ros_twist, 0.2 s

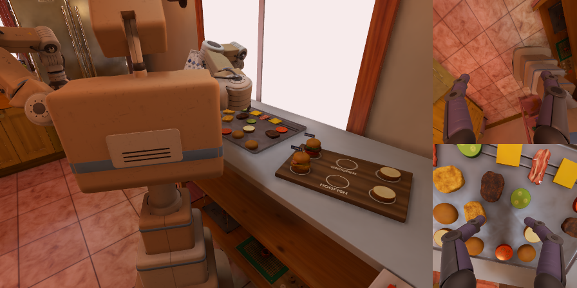R 512 -400 94, 12 -14 -98, -74 -67 1, 71, tips 0 -44 146, 0 44 147. L 330 371 209, 0 0 -100, 0 -100 0, 126, tips 0 75 146, 0 -74 147. Base. Camera -713 -129 572, 87 -9 -49, -13 -99 -5

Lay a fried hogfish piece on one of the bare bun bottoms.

right_twist: {linear: {x: 0.143, y: 0.159, z: -0.046}, angular: {x: 0.02, y: 0.04, z: 0.37}}
right_gripper: {position: 0.072}
right_thumb: {thumb_x: 0.000, thumb_y: 0.000, thumb_z: 0.000}
right_index: {index_x: 0.000, index_y: 0.000, index_z: 0.000}
left_twist: {linear: {x: 0.000, y: 0.000, z: 0.000}, angular: {x: 0.00, y: 0.00, z: 0.00}}
left_gripper: {position: 0.126}
left_thumb: {thumb_x: 0.000, thumb_y: 0.000, thumb_z: 0.000}
left_index: {index_x: 0.000, index_y: 0.000, index_z: 0.000}
cmd_vel: {linear: {x: 0.000, y: 0.000}, angular: {z: 0.00}}
